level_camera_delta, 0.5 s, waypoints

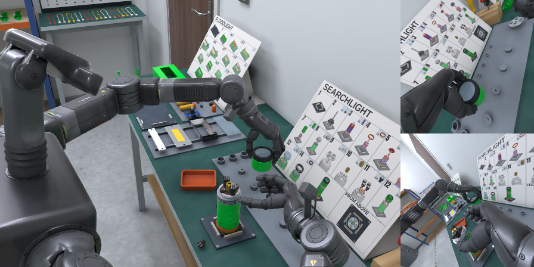R 120 574 676, -80 26 54, 55 0 83, 67, tips 15 6 124, 21 88 126, 4 88 126, -12 88 121, -27 89 109. L 180 652 921, -1 100 0, -95 -1 31, 50, tips 16 -13 125, 21 -81 126, 3 -76 125, -12 -72 122, -28 -74 109. Base. Camera 1533, 0 53 85, 100 0 0

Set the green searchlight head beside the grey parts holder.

R500499500500500500501t500500500i500500500m500500500r500500500l500501500 L499548500500501500485t501481497i500513498m501505499l500499500 B500500500
